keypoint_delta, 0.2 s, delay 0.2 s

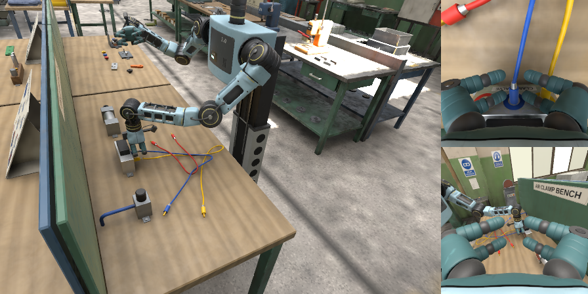R -390 357 1241, 22 7 -97, -97 14 -21, 25, tips 19 -21 109, 19 21 109, -19 21 109, -19 -21 109. L -298 725 877, 2 100 1, 44 0 -90, 23, tips 19 20 109, 19 -19 109, -19 -20 109, -19 19 109. Base. Camera 757, 5 60 80, 100 -8 0

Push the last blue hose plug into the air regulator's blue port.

R500500500504499501495501499t500501500i500500500m500500500r500500500 L521473499486501495479499501t500501500i500498500m500498500r500501501
